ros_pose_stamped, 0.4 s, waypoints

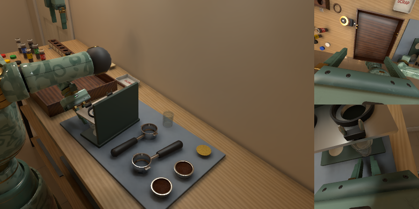R 372 -162 46, 14 -68 -72, -98 -19 -1, 22. L 466 235 337, -1 1 -100, 0 -100 -1, 110. Base. Camera 45 -960 694, 55 61 -56, 76 -65 4
right_pose: {position: {x: 0.3717, y: -0.1618, z: 0.0457}, orientation: {x: 0.713, y: -0.592, z: 0.293, w: 0.237}}
right_gripper: {position: 0.0219}
left_pose: {position: {x: 0.4658, y: 0.2350, z: 0.3371}, orientation: {x: -1.000, y: 0.000, z: 0.003, w: 0.004}}
left_gripper: {position: 0.1100}
base: {forward: 0.0000, left: 0.0000, turn_left: 0.000}

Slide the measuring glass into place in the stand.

right_pose: {position: {x: 0.3759, y: -0.1785, z: 0.0457}, orientation: {x: 0.718, y: -0.586, z: 0.292, w: 0.236}}
left_pose: {position: {x: 0.4665, y: 0.2347, z: 0.3368}, orientation: {x: -1.000, y: -0.001, z: 0.000, w: 0.000}}
base: {forward: 0.0002, left: 0.0003, turn_left: 0.000}
